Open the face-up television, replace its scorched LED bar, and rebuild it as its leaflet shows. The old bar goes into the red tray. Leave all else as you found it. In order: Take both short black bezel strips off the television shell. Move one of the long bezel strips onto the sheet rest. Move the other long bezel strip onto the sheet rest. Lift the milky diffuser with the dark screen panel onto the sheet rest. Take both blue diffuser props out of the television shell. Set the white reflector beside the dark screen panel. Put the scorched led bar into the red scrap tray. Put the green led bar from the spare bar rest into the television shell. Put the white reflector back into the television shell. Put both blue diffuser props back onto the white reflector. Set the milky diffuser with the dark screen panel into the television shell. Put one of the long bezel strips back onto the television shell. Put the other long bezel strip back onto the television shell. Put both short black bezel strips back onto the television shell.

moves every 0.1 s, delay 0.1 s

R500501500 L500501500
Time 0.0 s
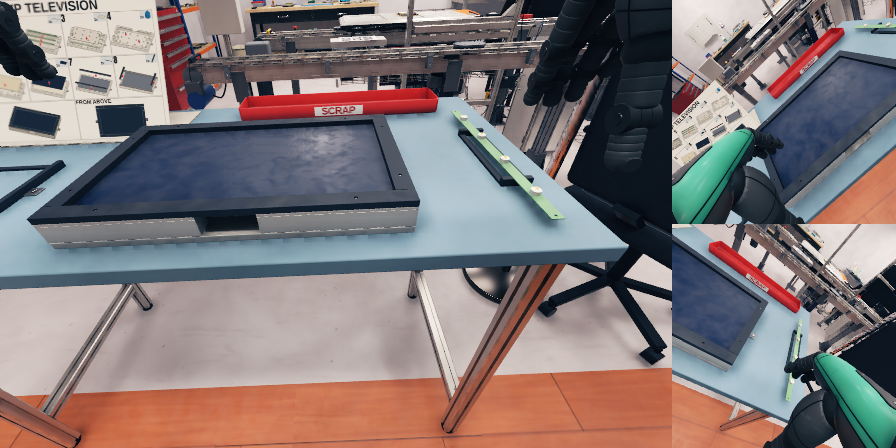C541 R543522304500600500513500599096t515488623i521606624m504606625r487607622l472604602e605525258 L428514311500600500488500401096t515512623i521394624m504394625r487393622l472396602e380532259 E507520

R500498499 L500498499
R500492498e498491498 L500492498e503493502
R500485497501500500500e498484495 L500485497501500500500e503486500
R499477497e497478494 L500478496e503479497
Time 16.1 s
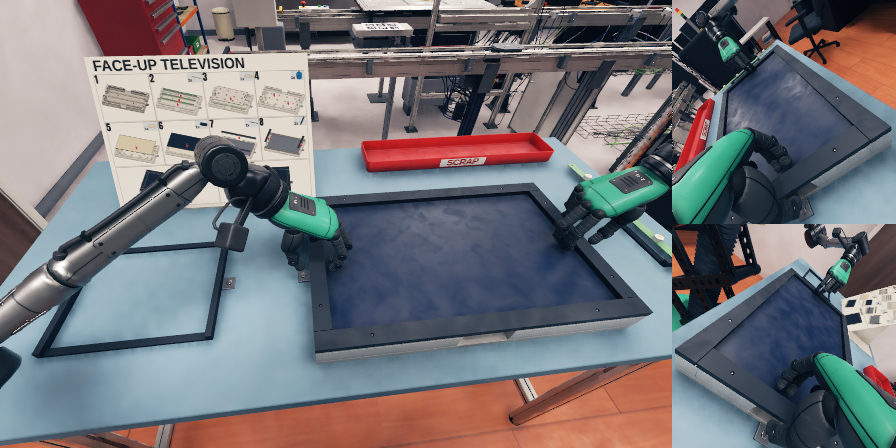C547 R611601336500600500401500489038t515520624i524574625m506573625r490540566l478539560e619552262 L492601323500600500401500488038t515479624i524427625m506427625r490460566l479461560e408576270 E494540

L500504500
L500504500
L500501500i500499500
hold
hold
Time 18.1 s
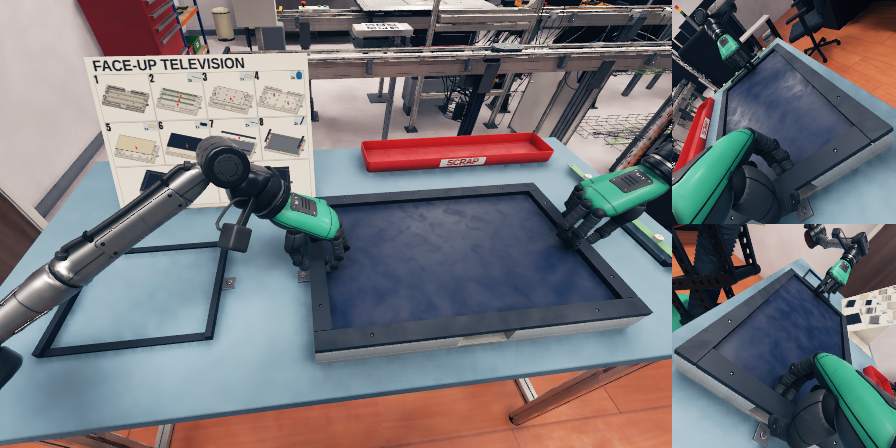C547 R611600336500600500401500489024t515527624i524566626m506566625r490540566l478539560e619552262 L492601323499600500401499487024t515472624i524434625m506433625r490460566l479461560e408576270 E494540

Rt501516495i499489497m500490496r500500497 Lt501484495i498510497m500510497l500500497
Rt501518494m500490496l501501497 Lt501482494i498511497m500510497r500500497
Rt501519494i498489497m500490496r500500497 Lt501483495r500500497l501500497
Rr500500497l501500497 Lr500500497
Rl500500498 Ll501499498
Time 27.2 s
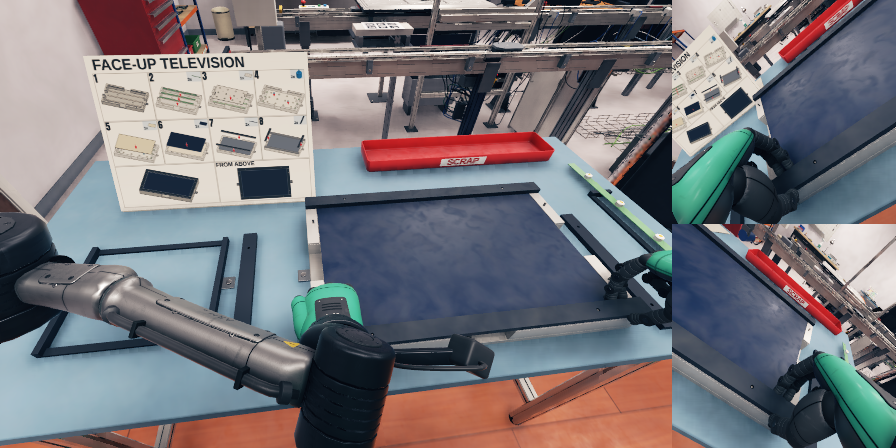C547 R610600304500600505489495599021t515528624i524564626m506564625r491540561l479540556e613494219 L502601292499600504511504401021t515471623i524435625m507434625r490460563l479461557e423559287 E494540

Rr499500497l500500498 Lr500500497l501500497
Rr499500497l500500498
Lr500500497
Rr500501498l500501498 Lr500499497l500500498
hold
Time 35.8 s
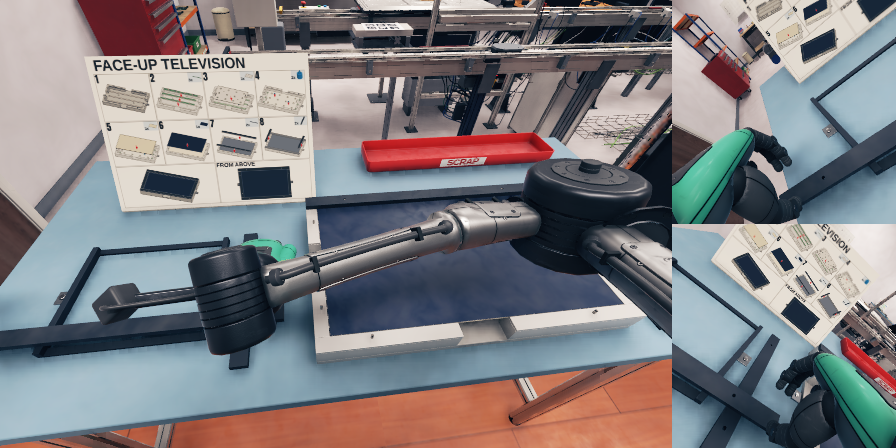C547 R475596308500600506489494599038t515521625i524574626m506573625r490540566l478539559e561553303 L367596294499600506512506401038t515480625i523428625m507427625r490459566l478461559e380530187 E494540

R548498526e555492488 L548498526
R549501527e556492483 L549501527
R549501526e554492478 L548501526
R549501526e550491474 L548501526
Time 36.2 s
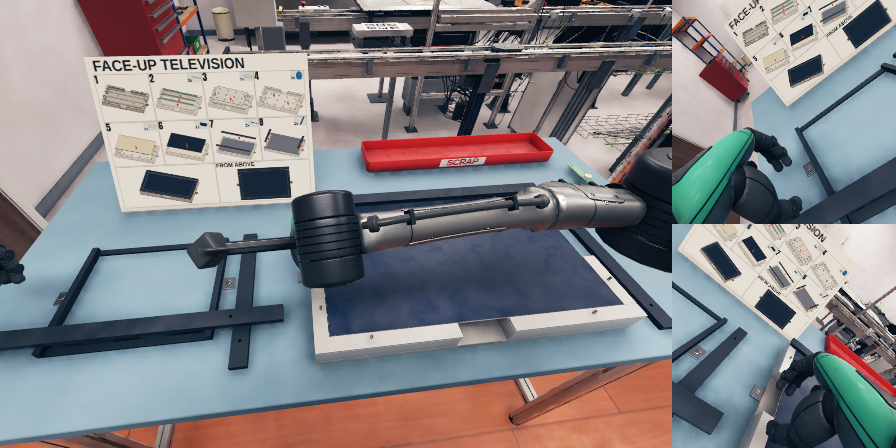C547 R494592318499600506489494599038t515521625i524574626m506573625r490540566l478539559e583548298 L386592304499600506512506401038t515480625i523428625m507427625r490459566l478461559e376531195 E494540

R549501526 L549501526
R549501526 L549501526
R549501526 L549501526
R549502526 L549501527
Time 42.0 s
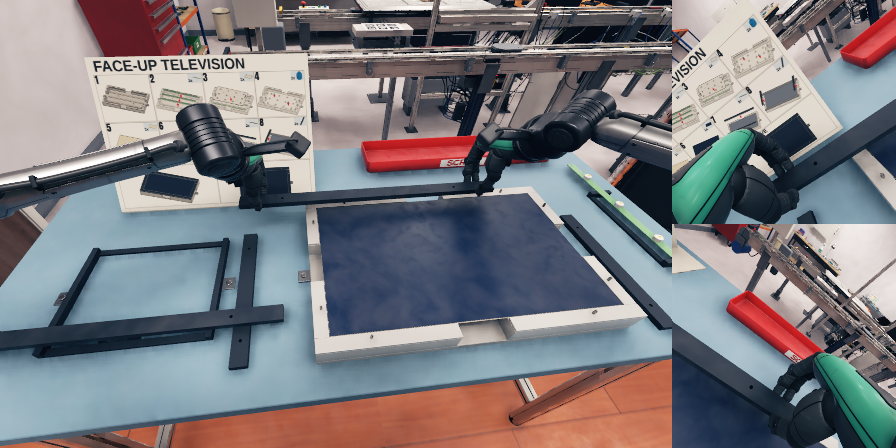C547 R566594366500600506490494599021t515528624i524563626m507564625r490542556l478542551e617542270 L457594354500600506512506401021t515471624i523435625m507435625r490458556l478458551e392545271 E494540

R444500487 L444501487e469494462
R445502486e483501523 L444501487e472494461
R445501486e480501525 L445501487e476494460
R445501486e477502526 L445501486e479493460
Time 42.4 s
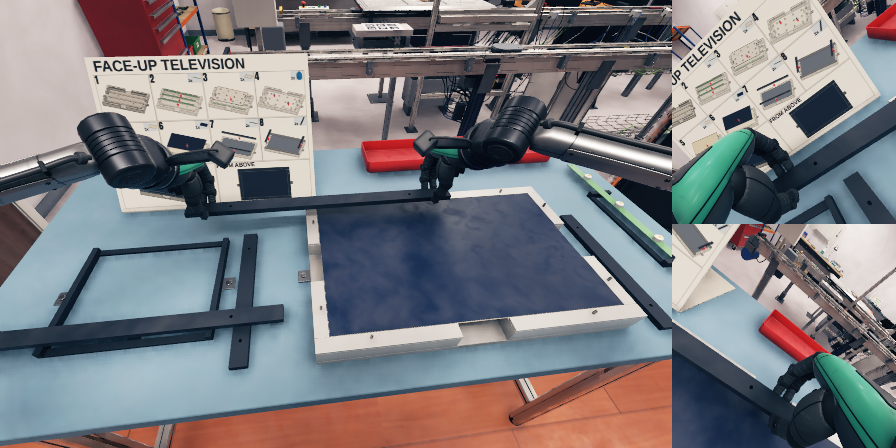C547 R543594361500600506490494599021t515528624i524563626m507564625r490542556l478542551e610543279 L434594348500600506512506401021t515471624i523435625m507435625r490458556l478458551e380543255 E494540

R445501487 L445501486
R445501487 L444501486
R445501486 L444501487
R445501486e464502525 L445501487
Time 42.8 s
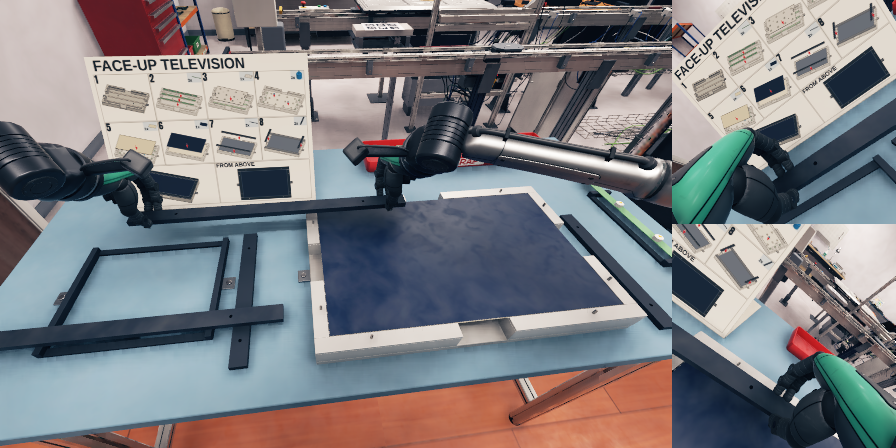C547 R520594355500600506490494599021t515528624i524563626m507564625r490542556l478542551e598545290 L411594342500600506512506401021t515471624i523435625m507435625r490458556l478458551e373541239 E494540

R445501486e461501524 L445501487
R445500487e458501522 L445501486
R445502486e455502520 L445502486
R445501487e453501517 L445500487
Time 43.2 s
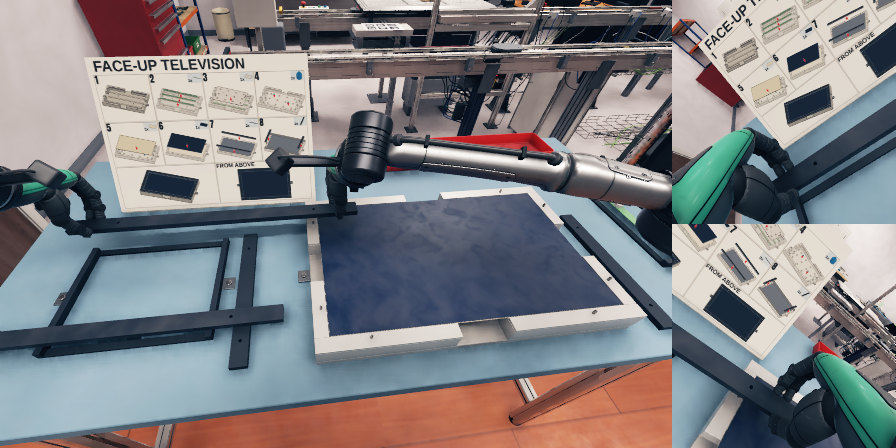C547 R500594351500600506490494599021t515528624i524563626m507564625r490542556l478542551e585546298 L391594338499600506512506401021t515471624i523435625m507435625r490458556l478458551e372539229 E494540

R445501486t501520494r500501500e451501513 L445501487
R448507487e452503509 L448507487
R453517488 L454518488
R467527492 L468527491
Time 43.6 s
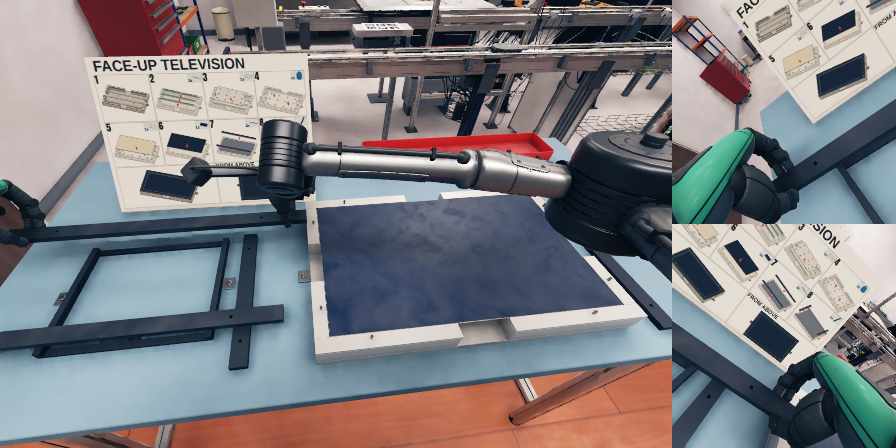C547 R475595345500600506490494599021t515528624i524563626m507564625r490543556l478542551e560548304 L365596331499600506512507401021t515471624i523435625m507435625r490458556l478458551e371537221 E494540

R484530496 L484529497
R497527499 L496526500
R501521499 L501520500
R501512500 L501512499
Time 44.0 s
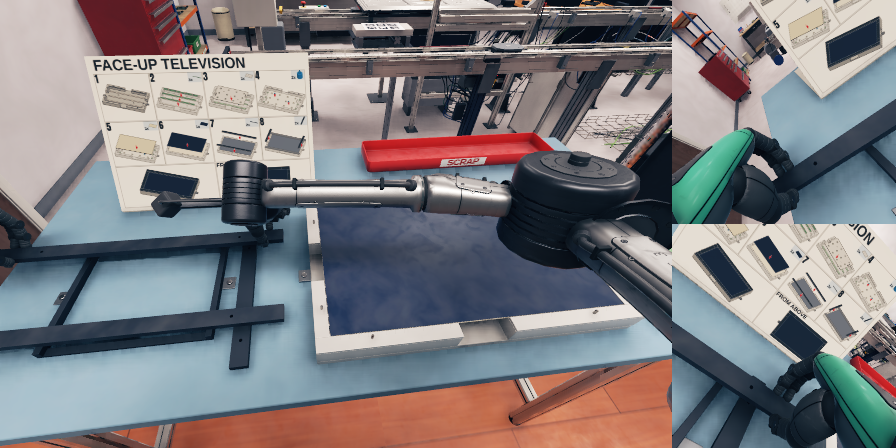C547 R468606343500600506490494599021t515528624i524563626m507564625r490543556l478542551e556554303 L359606330499600506512506401021t515471624i523435625m507435625r490458556l478458551e371539222 E494540

hold
hold
Rt501514496i499492498m500494498 L500501500t501487497i499506499m499507498
R500501501t500504499i500498499m500498499 L500500501t500496499i500502499m500502499
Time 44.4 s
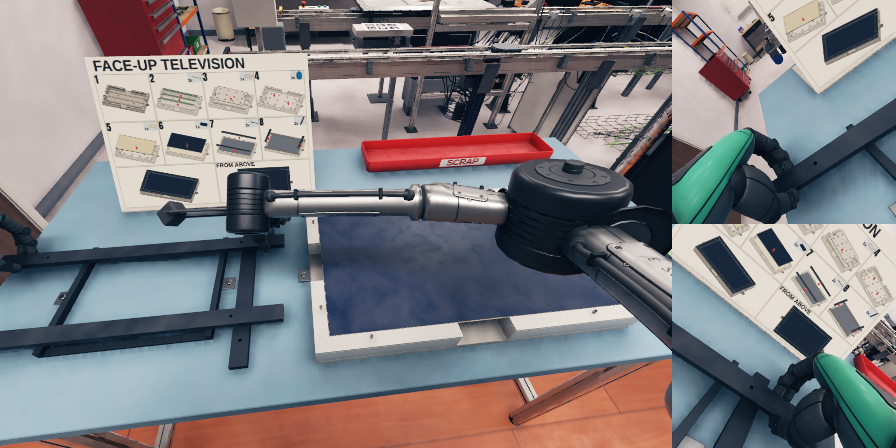C547 R468608343500600506489494599021t515528624i524563626m507564625r490543556l478542551e556554303 L359608330499600507512507401021t515471624i523435625m507435625r490458556l478458551e371539223 E494540

Rt500499500i500501500m500501500 Lt500501500i500499500m500499500
R500500500t500499500i500502500m500502500 Lt500501500i500498500m500499500
Rt500499500i500502500m500502500 L500500500t500501500i500498500m500498500
Rt500498500i500502500m500503500 Lt500502500i500497500m500498500
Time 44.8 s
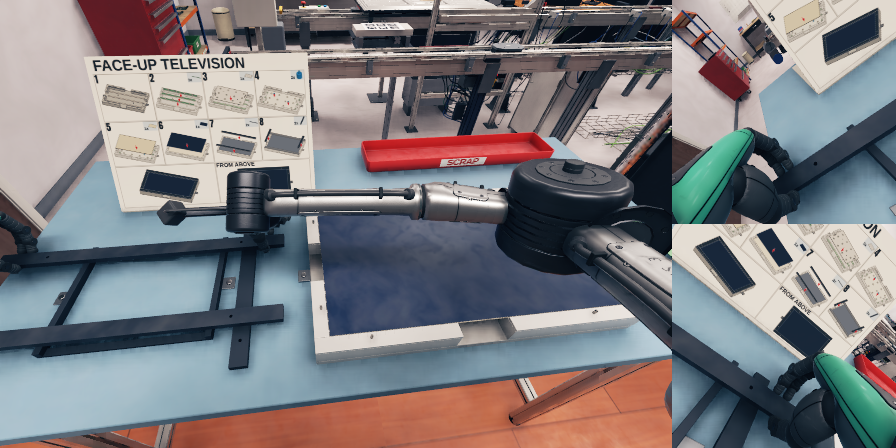C547 R468608343500600506489494599025t515526624i525565626m507566625r490543556l478542551e556554303 L359608330499600506513506401025t515473624i523433625m507433625r490458556l478458551e371539223 E494540

R500500500t500494500i500507500m500506500r500499502l500499501 L500500500t500506500i500494500m500494500r500501502l500501501
Rt500494500i499508500m500507500r500498504l501498503 L500500500t500506500i500495500l501502503
R500500500t500496500r500499503l501498506 L500500500r500502506l501502506
R500499500i499502499r500499506l500500504 L500499500r500501504l500501504
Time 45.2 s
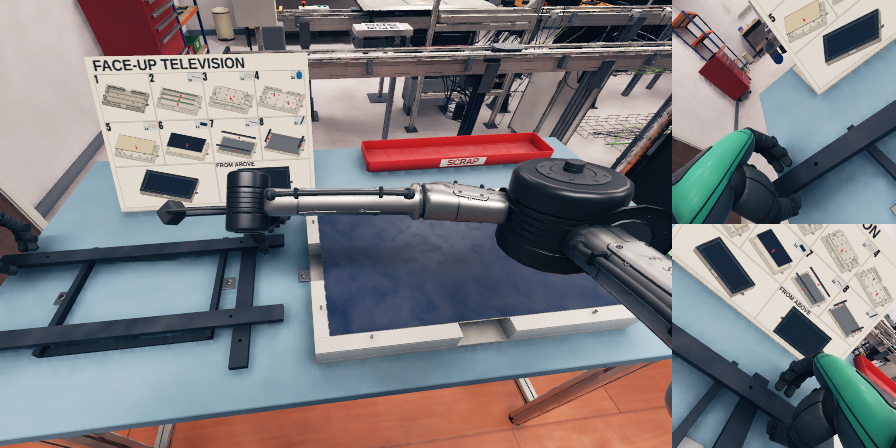C547 R468607343500600506489494599038t514520624i524573626m507573625r490541559l479540554e556554303 L359607330499600506513507401036t515479624i524428625m507428625r490459559l479460554e371539223 E494540

R500495500r500499505l500499503 L500495500
R500489500t501501500r500500504l500500502e500491502 L500489500r500500502l500500502
R500481500r500500502e501487503 L500481499
R500474500r500500502l501500502e501485503 L501474499r500500502
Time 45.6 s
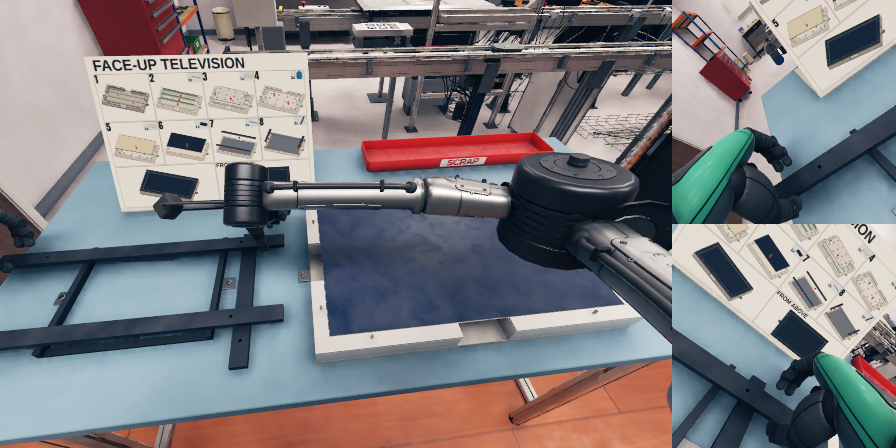C547 R468603344500600506489494599038t515521624i523573625m507573625r490541564l478540558e556551304 L359603330499600506513507401037t515479624i524427625m507427625r490460563l478460558e371538222 E494540

R500471499 L501471500r500500502l500500501
R500474499 L500474500r500500502l500500501
R501485500r500500501l500500501 L500485500r500500502
hold
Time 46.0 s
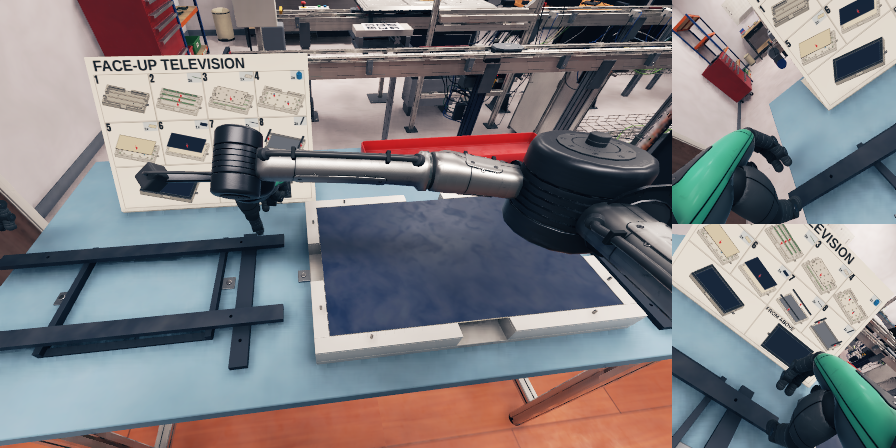C547 R468592343500600506489494599037t515521624i523573625m507573625r490540566l479539559e556547304 L359592330499600507513507401037t515479624i524427625m507427625r490460565l478460559e371537220 E494540

Ll501501501
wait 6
Lt500501500i500498501
Lt500508501i499490502m499509495
Lt500519501i496478501m498525477
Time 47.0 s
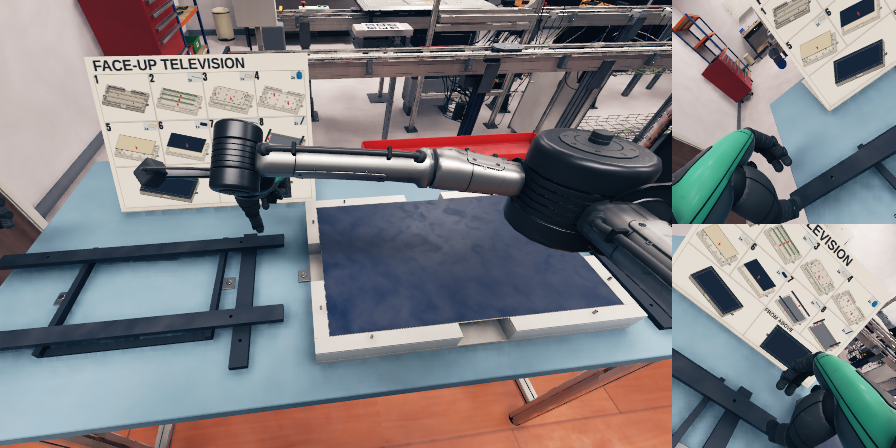C547 R468592343500600506489494599037t515521624i523573625m507573625r490540566l478539560e556547304 L359593330499600506513507401038t515480624i524426626m507427625r490460566l479461560e371537220 E494540

Lt501528499i494474499m499527462
Lt500526498i494477497m502519458
Li495487497m502507474
Lm500500487
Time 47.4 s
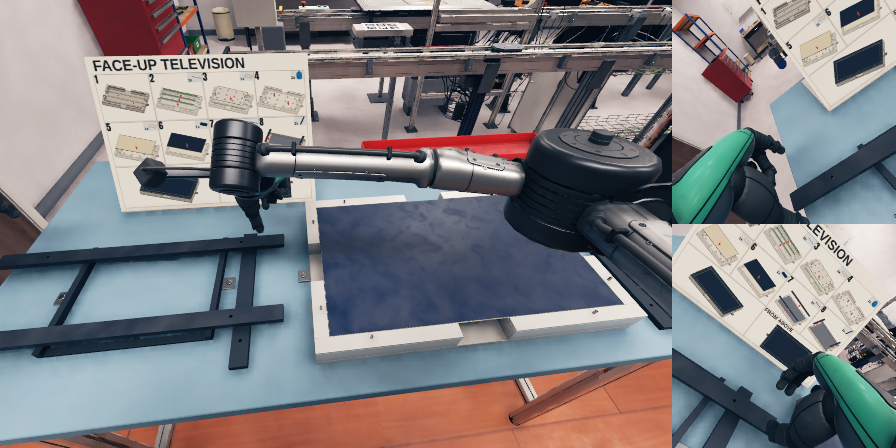C547 R468592343500600506489494599037t515521624i523573625m507573625r490540566l478539560e556547304 L359593330499600506513507401063t515505625i518399626m506455589r490460566l479461560e371537220 E494540

Lm500500495
Lm500500496
Rt500499500i500502501m499499500
Rt500492501i499510502m499491496 Lm500500499
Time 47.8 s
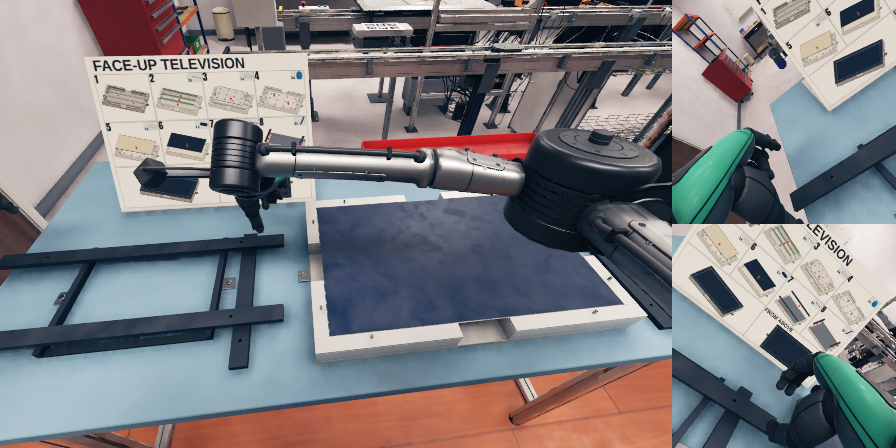C547 R468592343500600506489494599037t515521624i523573625m507573625r490540566l478539560e556547304 L359593330499600506513507401072t515512623i515394624m506456575r490460566l479461560e371537220 E494540

Rt500480502i496521502m498478480
Rt500472499i494524499m499472460
Rt500475497i494523496m501480456
Ri495513497
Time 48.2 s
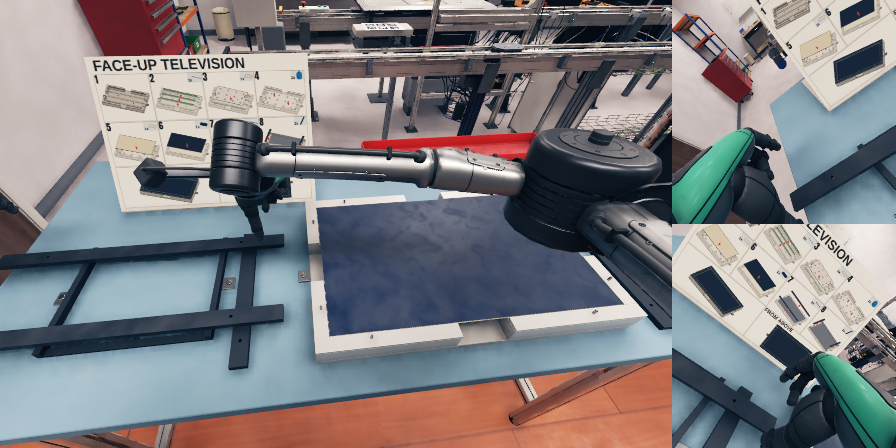C547 R468592343500600506489494599058t515499626i519596626m505547596r490540566l478539560e556547304 L359593330499600506513507401072t515512623i515394624m506456574r490460566l479461560e371537220 E494540

Ri497507498m501498490
Rm500500496
hold
hold
hold
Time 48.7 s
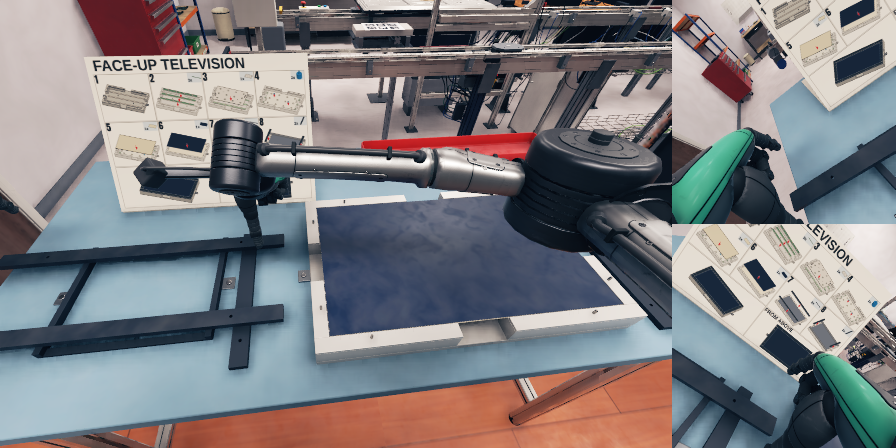C547 R468592343500600506489494599072t515488623i515606624m506543575r490540566l478539560e556547304 L359593330499600506513507401072t515512623i515394624m506456574r490460566l479461560e371537220 E494540

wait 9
R515501500500500502500t500507502i500492502 L514501499500500499500t501493502i500507502
R531500499499500503500t500513502i500487502 L528501499500500497500t501488502i500513502
R543501499499500505500t500516501i500484501e546499494 L538500498500500495500t500484501i499516501
R547501499499500505500i500488500 L541500498500500495500i500512500
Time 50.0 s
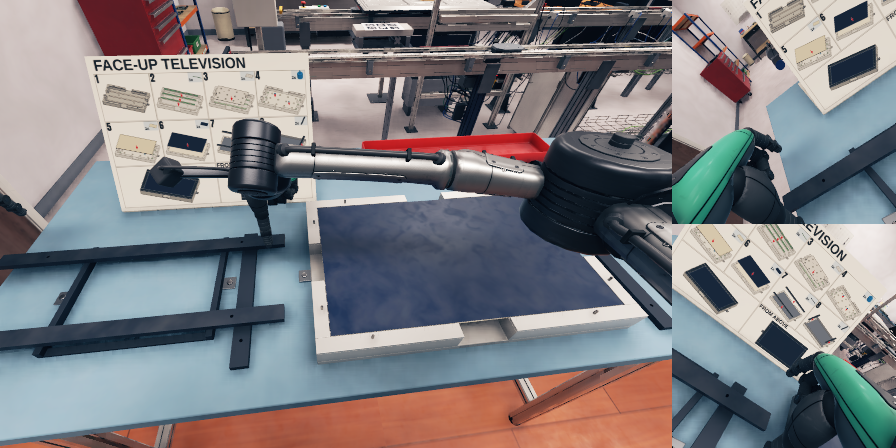C547 R474592343498600505490494599063t515494624i515599625m506543574r490540566l478539560e564548304 L365593330501600506513506401063t515507624i515401625m506456574r490460566l479461560e372536219 E494540

R548501499498500505500t500509500i500489500 L542501498500501495500t500491499i500510499
R547501499498500505500t500510500i500488500 L542501498500501494500t500490500i500512500
R547501499499500505500t500513500i500488500 L541502498500500494500t500486500i500513500
R548502499499500505500i500488500e548496473 L542502498500500494500t500487500i500513500
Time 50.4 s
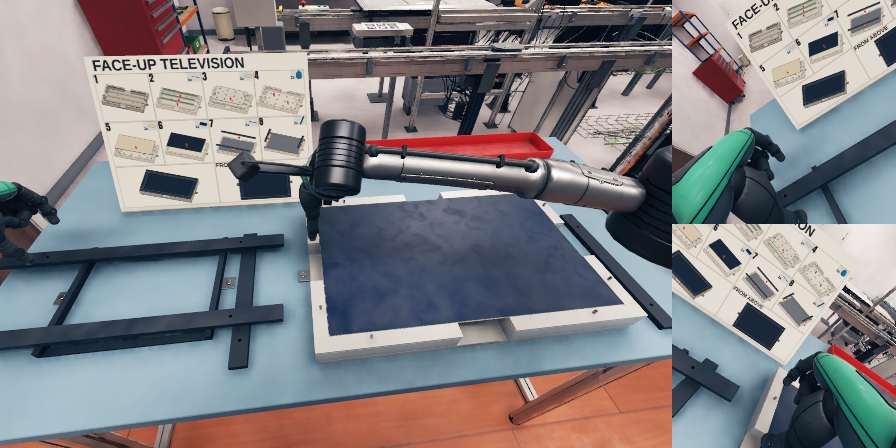C547 R493592343490599504490495599040t515508625i515583626m506543574r490540566l478539560e585548298 L382592329508599507512506401041t515493624i515417625m506456574r490460566l479461560e371536219 E494540

R548501499498500505500t500509500i500488500e546493470 L542501498500500495500t500490500i500512500
R547501499498500505500t500509500i500488500e543493467 L542501498500500495500t500491500i500512500
R547501499498500505500t500509500i500494500e541493463 L542502499500500494500t500492500i500504500
R547502500499500505500t500510500i500495500 L542502499500501494500t500491500i500505500
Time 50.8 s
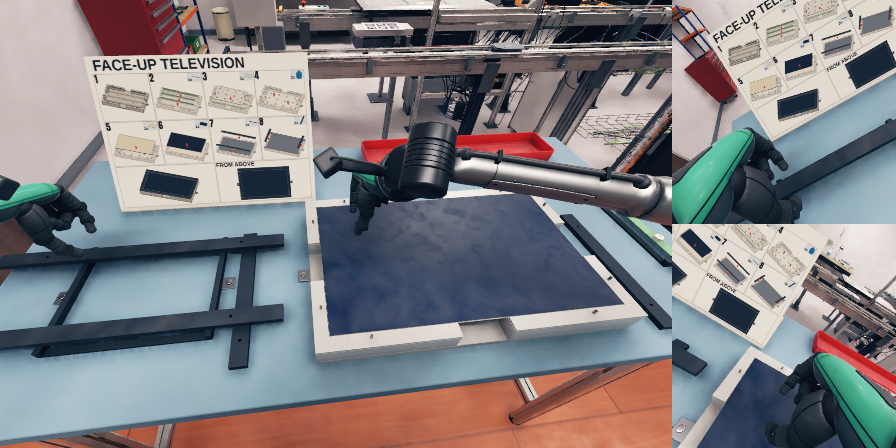C547 R515592342482598502490496599018t515522625i515566626m506543574r490540566l478539560e608546281 L402592328517598507513505401017t515477624i515434625m506456574r490460566l479461560e371537221 E494540

R547501500499499505500t500504499i500494499m500500499r500500499 L542501498500501494500t500497499i500505499
R547501499498499506500t500501500i500498500m500501500r500499500 L542501498500500495500t500499500i500502500
R548501499498500506500t500501500i500498500 L542501499500500495500t500499500i500501500
R548502499499500505500t501508498i501494498m500500499r500500499l501500499 L542501499500500494500t501492498i501506498m500500499r500500499l500500499
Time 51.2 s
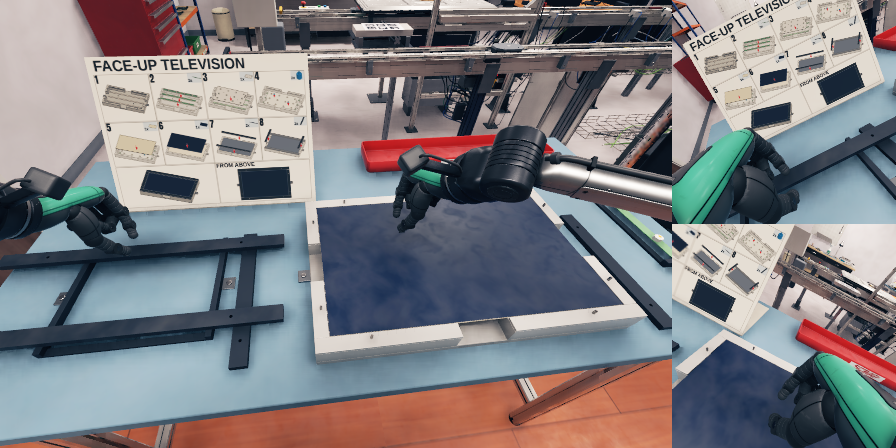C547 R534592342474596500490497599010t515528624i516562625m506544574r490540566l478539560e620543264 L420593328525597507513504401011t515472624i515437625m506456574r490460566l479461560e371539227 E494540

R547502500499500505500t500502500i500501500m500499500r500501500l501500500 L541501499500500494500t500499500i500500501m499500500r499500500l500499500e502502518
R547501500499500505500t500501500 L542501498500500494500t500497499i500503499m499500500
R547501499499500505500m500500501r500500501 L542501498500501495500t500493498i501506498m500500498r500500498l500500498
R548501499499500505500 L542502498500501495500t500501501i500498500m501500500r500500501l500501500
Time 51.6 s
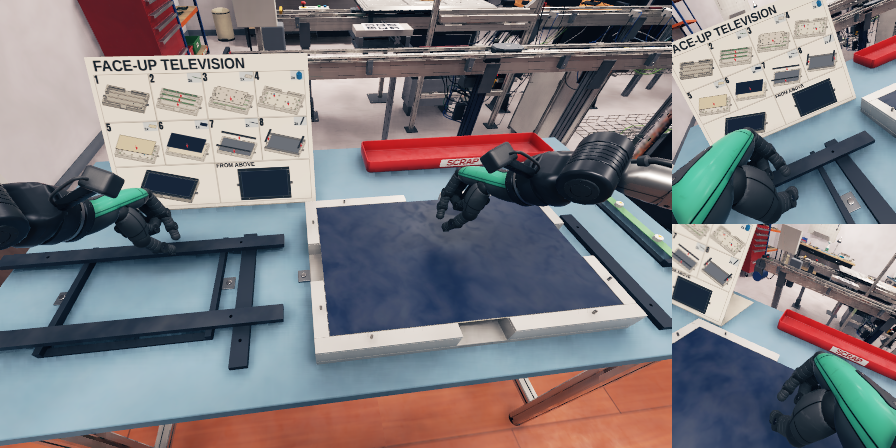C547 R552592341468595499490498599006t515531624i516561625m506543574r490540566l479539559e625539252 L435593328532594507513503401006t515469624i516439625m506456574r490460566l479461559e372540232 E494540

R547502499498500506500 L542501499500500494500i499496501r500500501
R547502499498500506500 L542502499500500494500l500500501
R547501500499500505500 L542502499500500494500e509506526
R547501500499500505500 L542501499501500494500e511506527
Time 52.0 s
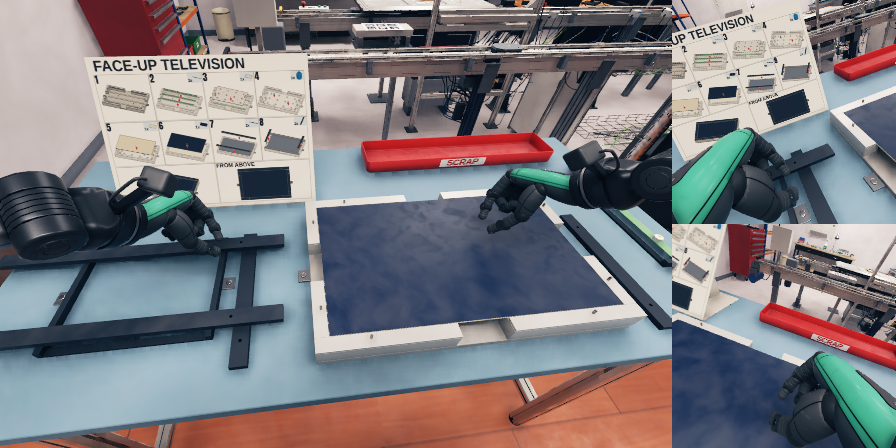C547 R574592340459591497490499600008t515530624i516563625m506544574r490540566l479539560e627535240 L456593327540591506512501401007t515469624i515438625m507456574r490460566l478461559e376544245 E494540

R547502499499499505500 L542501498501500495500e512508527
R547502499499499505500 L542502498500500495500e514510528
R547501499499500505500 L542501499500500494500e516510528
R547502499499500506500 L541502499500500494500e518511527
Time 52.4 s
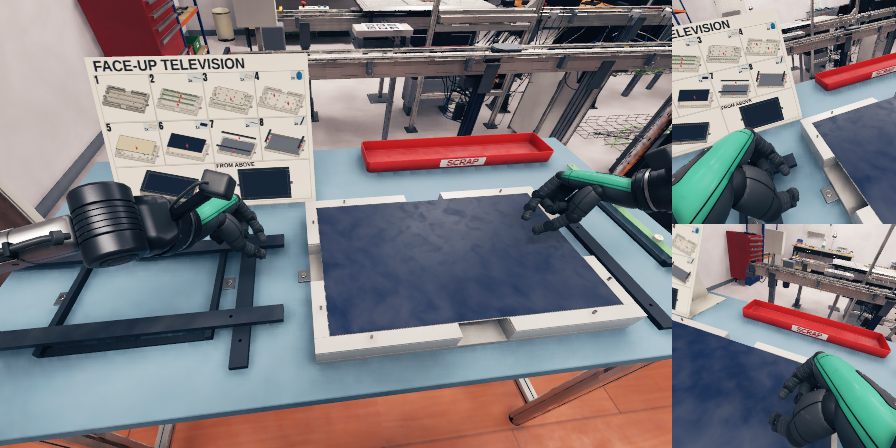C547 R593592340453588496490499599008t515530624i516563625m506544574r490540566l479539560e628534236 L474593327547588506512500401008t515470625i515438625m507456574r490460566l478461559e382548257 E494540

R546506499499500505500 L540507499500500495500e519512526
R541512500499499505500 L536512499501500495500
R527524500 L524523499
R511531500499500501500 L510531499500500498500
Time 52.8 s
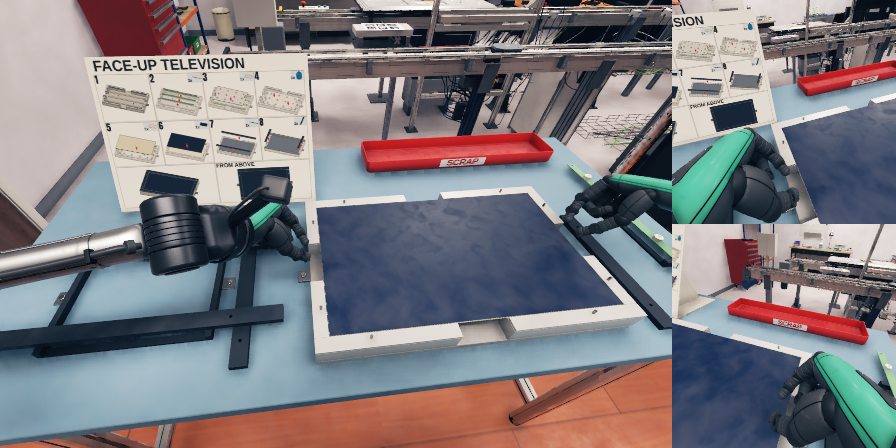C547 R609594339447585495490500599008t515530624i516563625m506544574r490540566l479539560e627535238 L488595326553585506512500401008t515470625i515438625m507456574r490460566l478461559e388552264 E494540

R502528499 L502528499
R499519499 L499519499
R500510500 L500513499t498500500
L502512500
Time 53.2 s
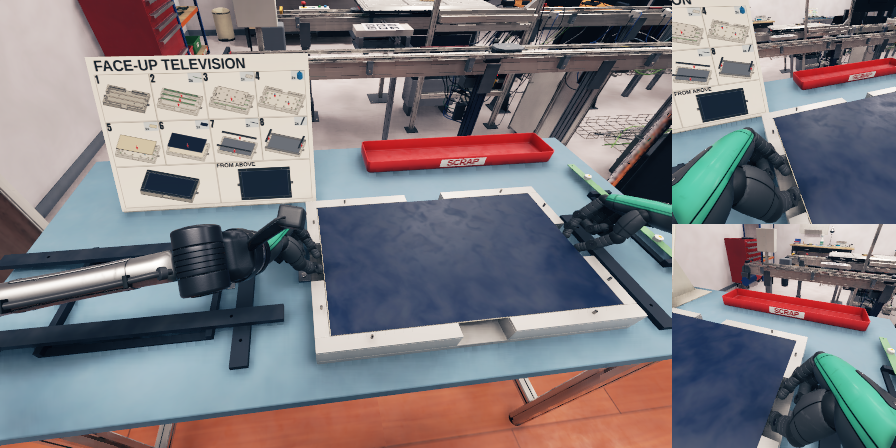C547 R613605340446584494490500599008t515530624i516563625m506544574r490540566l479539560e628537243 L491604326555583506511500401006t520468624i515438625m507456574r490460566l478461559e390558265 E494540

Lt493502500
Lt492502500
Lt491502500
Lt490502501
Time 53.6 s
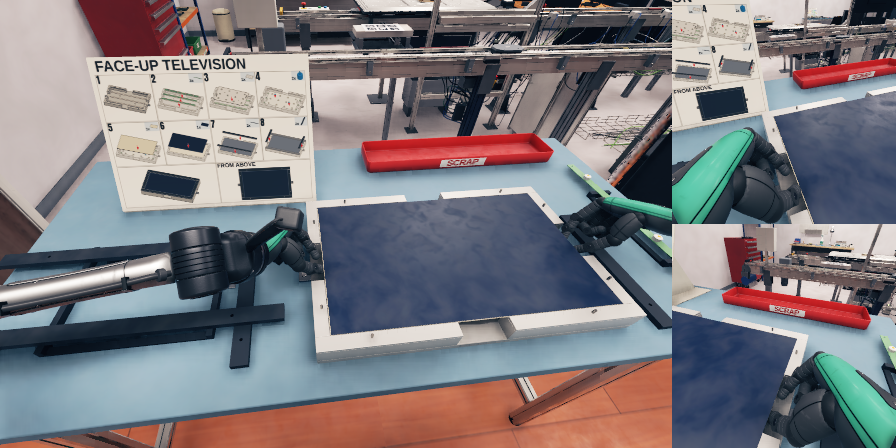C547 R612605340446584494490500599008t515530624i516563625m506544574r490540566l479539560e627537243 L491604326555583506511500401007t520469623i515438625m507456574r490460566l478461559e390558264 E494540

R501503502 Lt490502501
R502503503 Lt489502501
Lt489503501
Lt488503501
hold
Lt487504500
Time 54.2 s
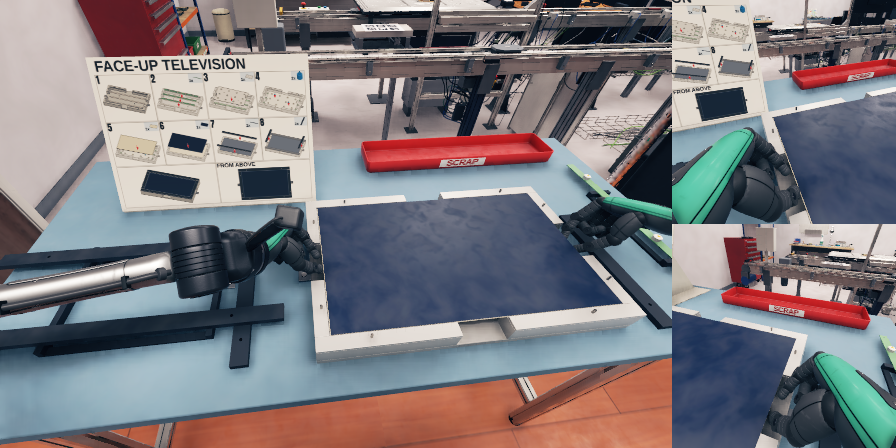C547 R613605340446584494490500599008t515530624i516563625m506544574r490540566l479539560e627537243 L491604326556583506511500401006t518468624i515438625m507456574r490460566l478461559e390558265 E494540

R500504501 L502514501t487504500
R498507501 L504516501t486504500
R495507501 L506518501t486504500
R493505502 L509518501
R494503501 L512510503t498502500
